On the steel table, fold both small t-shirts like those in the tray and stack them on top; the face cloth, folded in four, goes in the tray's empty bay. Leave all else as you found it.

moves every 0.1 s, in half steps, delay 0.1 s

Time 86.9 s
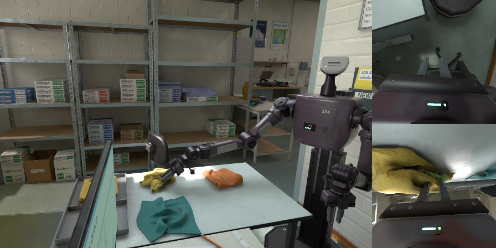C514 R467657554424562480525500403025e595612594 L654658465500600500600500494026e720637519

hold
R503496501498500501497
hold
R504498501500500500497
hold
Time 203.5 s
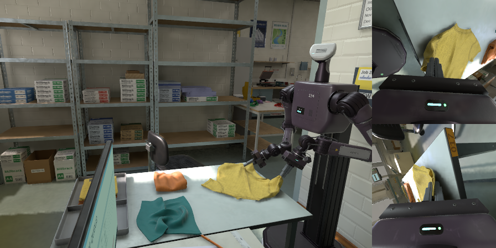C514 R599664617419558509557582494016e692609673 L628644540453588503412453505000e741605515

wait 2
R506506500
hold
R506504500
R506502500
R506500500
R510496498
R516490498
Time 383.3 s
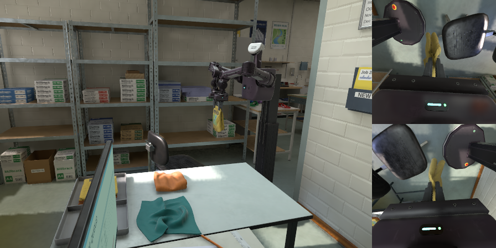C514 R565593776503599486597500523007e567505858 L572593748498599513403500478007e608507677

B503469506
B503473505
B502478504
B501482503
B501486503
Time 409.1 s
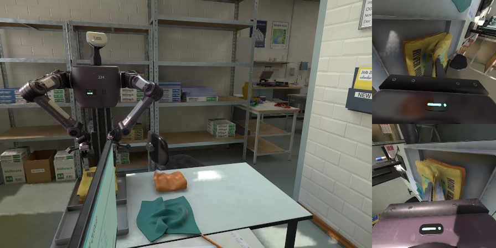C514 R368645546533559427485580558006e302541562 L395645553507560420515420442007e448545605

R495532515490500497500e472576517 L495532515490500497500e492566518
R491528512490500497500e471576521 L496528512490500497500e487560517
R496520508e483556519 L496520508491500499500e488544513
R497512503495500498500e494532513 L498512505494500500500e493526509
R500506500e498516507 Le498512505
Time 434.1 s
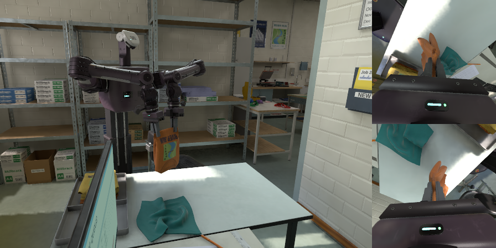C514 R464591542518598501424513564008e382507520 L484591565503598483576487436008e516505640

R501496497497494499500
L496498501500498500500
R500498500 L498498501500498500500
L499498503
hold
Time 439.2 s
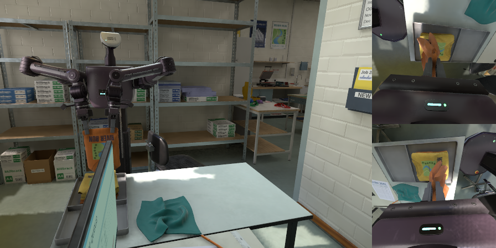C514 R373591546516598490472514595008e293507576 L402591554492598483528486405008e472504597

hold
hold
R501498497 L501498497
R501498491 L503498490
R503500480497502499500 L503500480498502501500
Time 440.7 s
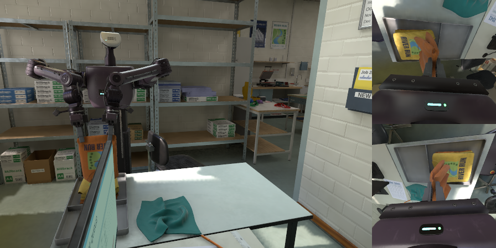C514 R378593517519597483475522594008e305511572 L408593524492597475525478406008e465507592

R512512457495502498500e538508493 L510512456
R510518458496500499500 L510518458496500499500
R511520460496500499500 L512522462495500498500
R509524467495500498500 L510524464
R508524469 L508524469496500499500
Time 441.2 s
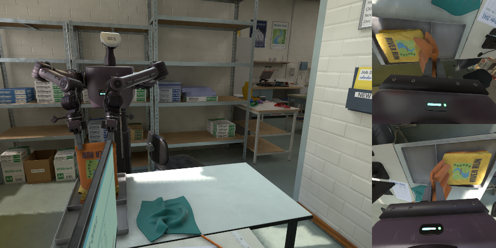C514 R381598505520596480476525594008e313513570 L410598513493596472524475406008e461510589

R506522476496502499500 L508520476
R507516483 L507518483497500499500
R503512490 L503510490
R501506496497500499500 L503506497
hold
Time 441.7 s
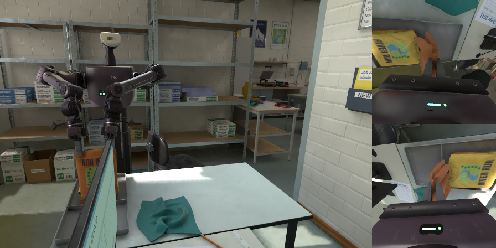C514 R383604499520595477476527593008e318518569 L412603507493595471524473407008e458514586

hold
hold
L499498503
hold
L499498503
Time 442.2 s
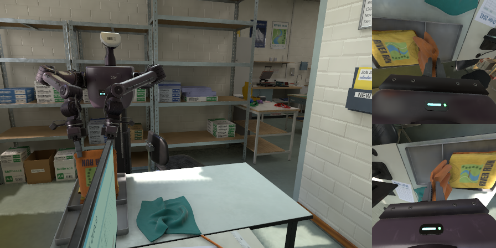C514 R382604499520595477476528593008e318518569 L412604507493595470525473407008e458514586

hold
hold
hold
hold
hold
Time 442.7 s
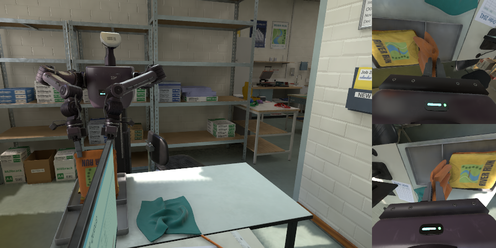C514 R382604499520595477476528593008e318518569 L412604507493595471525473407008e458514586

hold
R499500503 L499500503
R499504503 L499504503
R497510503 L497508503497502499500
R495514504 L495512504
R491516505 L494516506498500501500
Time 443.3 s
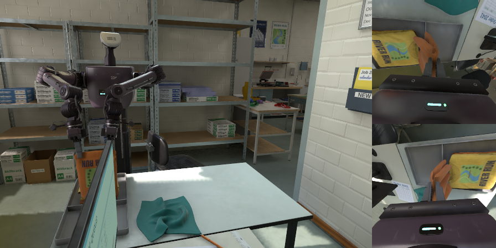C514 R382606499520595477476528593008e318519569 L412605507494595470524472407008e458515586

R492516507497500499500 L492518507498500501500e489510493
R491514510495500498500 L491514510496500499500e492502496
R488510515493500498500 L488508515493500498500e499506498
R486504531490500497500 L487504530490500497500e512504504
R485500546486500497500 L487502547485500495500
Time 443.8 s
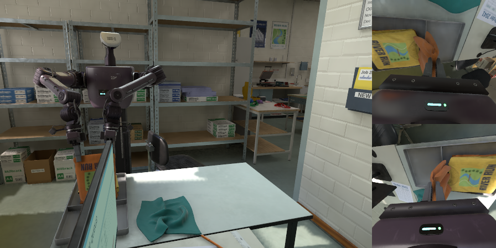C514 R380610501521594474476531592008e313520569 L409609509494594467524469408008e458516586

R483498559483500495500 L485498559483500495500
R483498566485500495500 L483496564483500495500
R483502559485500495500e452496513 L485502559485500495500
R486508550486500497500e464500511 L487508552486500497500
R489514545486500497500e469508509 L489514545486500497500
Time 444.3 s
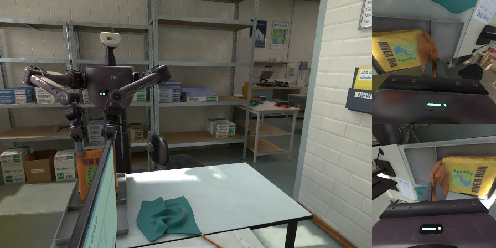C514 R376610517525588459478546586008e294519573 L405610525498588453522454414008e466515590

R489520545486500497500 L488520543486500497500
R487524545485500495500 L487524545485500495500
R489522545483500495500 L487524545483500495500e486514490
R488524543486500497500 L488524543485500495500e481514490
R490522538486500497500 L490522538486500497500
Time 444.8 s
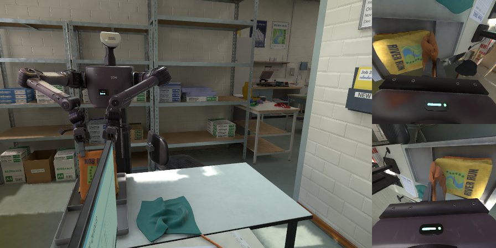C514 R373616529528580448480558579008e286524576 L402616537501580440521442422008e463519588

R492520531488500496500 L492520531489500498500
R494518524490500497500 L496518523490500497500
R495512517493500498500 L497512516
R498506511 L498506511497500499500
R499500504 L498502507497500499500
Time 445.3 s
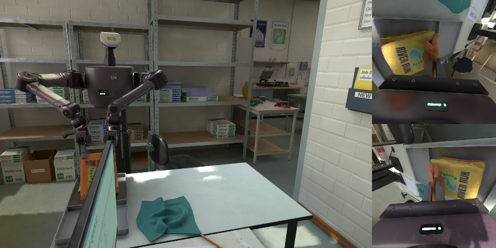C514 R371621536529575441481565573008e284527577 L400621543503575434519435426008e460523586

hold
hold
hold
hold
R500500506497500499500 L500500506498500501500
R498504511496500499500 L500504511496500499500
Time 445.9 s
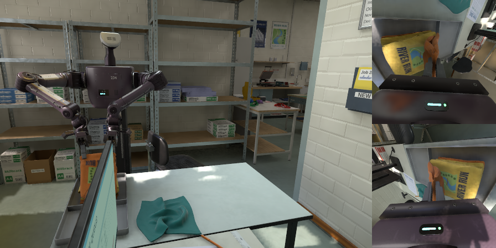C514 R371621536530575441481566573008e283527577 L400622543503575433519434427008e460523586

R496510518493500498500e493516505 L496510518493500498500
R496516523490500497500e482532509 L494514524492500496500
R492522526488500496500e481540513 L492520526490500495500
R491526529488500496500e485538512 L491526529488500496500
R493528528488500496500e495538508 L493528528486500497500
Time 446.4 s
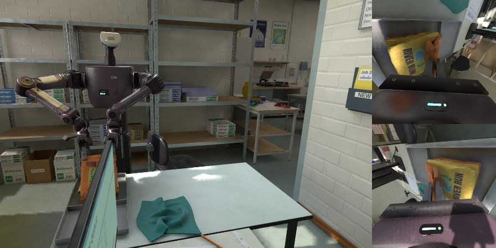C514 R369626541531569435483571568008e280533579 L399626549504570428517429432008e456528585

R494530525486500497500e503536503 L494530525486500497500
R496532523486500497500e513538500 L494534525486500497500
R496536523486500497500e522540496 L494536525487500498500
R495536521485500495500e528544496 L495536521489500498500
R496536518487500494500e528550501 L496536518488500496500
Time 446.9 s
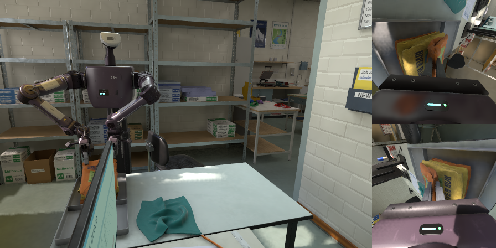C514 R367637548533559427485580558008e283546580 L397637555506559420515420442008e448545584

R497532514488500496500e522552507 L495534517488500496500
R498526511489500498500e513550512 L497528514490500497500
R500518511493500498500e507538512 L499518509493500498500
R500512506495500498500e502524510 L500512506
Re500512506
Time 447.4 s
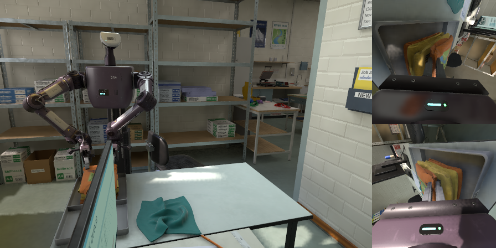C514 R367644550534553423487584552008e287557582 L396644558508553415513415449008e444553585

hold
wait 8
R501500504
R501500504500500500522 L501498504498500501523
hold
hold
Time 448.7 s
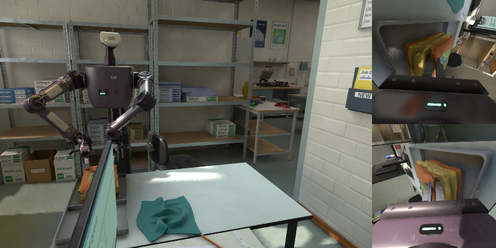C514 R367644551535552422487585551008e287558583 L396644558508552415514415449008e443553585

hold
R501498502
hold
hold
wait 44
Re493504505
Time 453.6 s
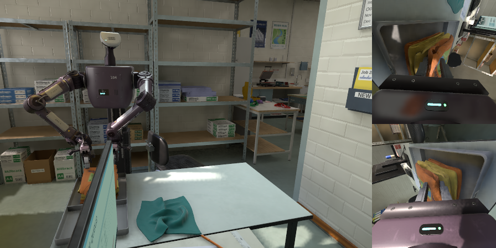C514 R367644550535552422487585551030e287558583 L396644558508552415514415449031e443553585

L501500502
R501498502
L500498500
R502498499
L502496499
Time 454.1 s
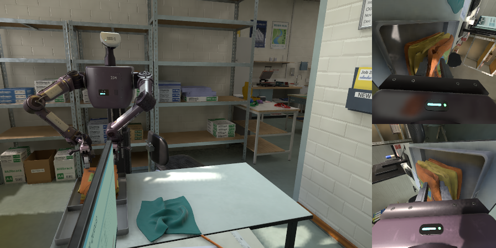C514 R367644550535552422487585551030e286559583 L396644558508552415514415449031e443553585

hold
R501496502
L501496502
R503494501 L501494502
R501494502 L501494502
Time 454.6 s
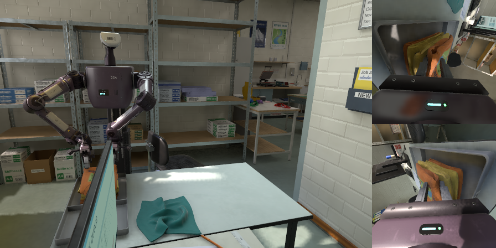C514 R367644550535552422487585551030e286558583 L396644557508552415514415449031e443552585

R499492509 L501492508
R494488519 L499486520
R489482527 L497484533
R486478533 L497482539
R488478532 L496478536500500500500
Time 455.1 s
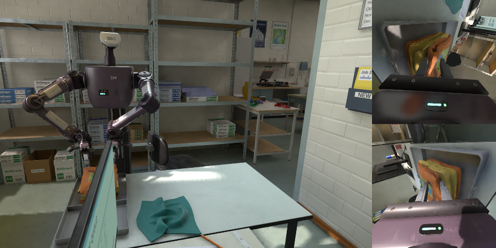C514 R365640554535553422487585552030e284558584 L396641562508552415514415449031e448556588

R492476524501500502500 L498474524
R497474514503502501500 L500472513503502501500
R501472504505502502500 L499472504507502502500
R503470501508500504500 L500470500509500501500
R504466501509500501500 L499466498510500503500
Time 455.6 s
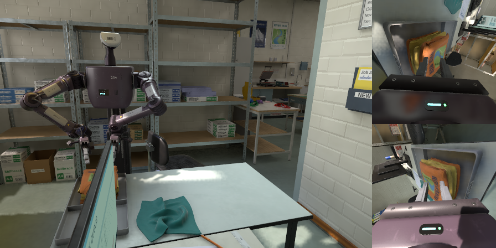C514 R364634558533556424486583554030e281555584 L396633566507556417514417445031e458561593

R504466501511502502500 L501464497510502503500
R504464499511502502500 L501464496510504503500
R502466493511502502500 L502468489510502503500
R502470482513504502500 L507468478511502502500
R499470475514504503500 L509468473514504503500e528456494
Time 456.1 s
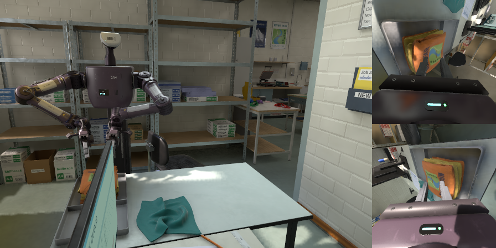C514 R365624556531564430486576563030e271547589 L396625563504564423514424437031e468561598

R497472469512504504500 L513468465512506504500e528432490
R498474465512504504500 L515472460512504504500e526434490
R498476460515504505500 L516474456514504503500e525444497
R498478458517504505500 L515474454514506503500e523448504
R496482461518508504500 L515480452516508503500
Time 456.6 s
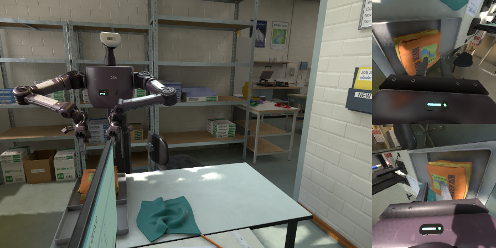C514 R364616544526574438487566574030e268548592 L400616551498574433513434426031e476544598

R498486465519512506500 L513484453519510500500
R496490465518516508500 L511486454519510500500
R494492466518516508500 L511488454519510500500
R493492469519516506500e543486467 L511492454519512500500
R492492473519516506500 L509494454518512498500
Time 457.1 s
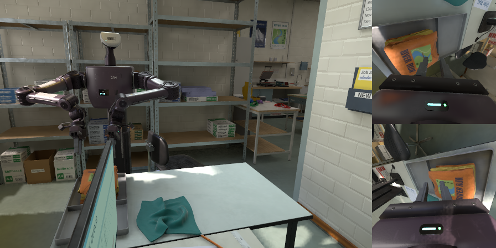C514 R362614534514585450495551586030e279546582 L403613537493585449504449414031e477538597

R491496480519520506500 L504496454518508498500
R489500487517526505500e541478472 L501500455516506496500
R483502489516530503500e535464474 L494502460515504495500
R478504491514532503500e532460478 L489504464513502495500e447486466
R477506496513532502500e528464483 L483504466511500496500e443486465
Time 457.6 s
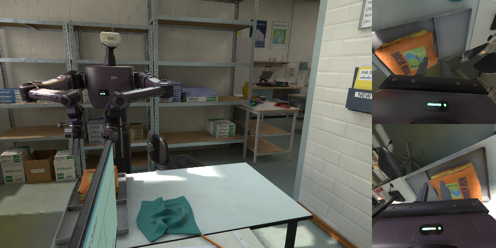C514 R358614529500593463517537592030e289539575 L402614524494593463498463407031e467535590

R476506498511530502500e523472487 L480504469511500496500e442490468
R476506498511526502500e522478490 L480506475509502495500
R478508499511524500500e516478492 L481506477507502495500
R481508500509520501500e512480493 L482508481508500497500
R484506502507516502500e515488495 L483508483508500497500
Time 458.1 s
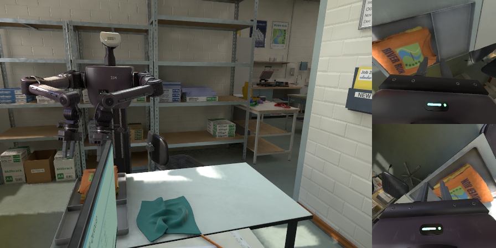C514 R353616528492596473537528588030e292533573 L397616517497596471496471404031e456533584

R485504501505514502500e513492495 L487504488506500498500
R488504502504512501500e509494497 L489504493504500499500
R492502503502508499500e506494498 L492502496
R495500504503504501500e509492497 L495500498
Re509494497 L499498498500500500500
